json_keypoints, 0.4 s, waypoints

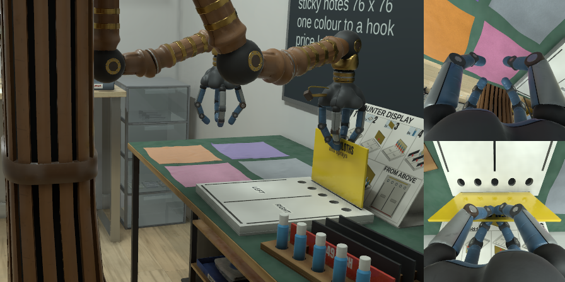R 687 -63 177, 1 -2 -100, 73 68 0, 5, tips 0 -11 178, 11 -1 177, -2 13 178, -13 2 178. L 470 331 178, 0 0 -100, 97 -26 0, 60, tips 0 40 179, 40 0 179, 0 -40 179, -40 0 179. Base. Camera -239 -1459 548, 35 91 -23, 94 -35 4
{"right": {"points": [685.5, -61.1, 296.7, 677.9, -71.7, 176.8, 696.1, -54.7, 176.7], "thumb": [0.0, -11.4, 178.0], "index": [11.0, -0.9, 177.0], "middle": [-1.5, 13.2, 177.6], "ring": [-13.2, 1.5, 177.6]}, "left": {"points": [469.7, 331.3, 298.0, 508.5, 321.0, 178.0, 431.3, 341.8, 177.9], "thumb": [0.0, 39.8, 178.8], "index": [39.5, 0.0, 178.8], "middle": [0.0, -39.8, 178.8], "ring": [-39.5, 0.0, 178.8]}, "base": [0.0, 0.0, 0.000]}

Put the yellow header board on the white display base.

{"right": {"points": [685.2, -60.3, 295.5, 679.4, -69.4, 175.5, 694.1, -55.7, 175.5], "thumb": [-3.0, 13.6, 160.0], "index": [-20.1, 9.0, 153.0], "middle": [11.5, -17.9, 154.6], "ring": [18.8, -16.4, 152.6]}, "left": {"points": [469.8, 331.3, 297.9, 508.8, 321.1, 177.9, 431.3, 341.9, 177.8], "index": [39.9, 0.0, 179.0], "middle": [0.0, -40.1, 179.0], "ring": [-39.9, 0.0, 179.0]}, "base": [0.0, 0.2, 0.000]}
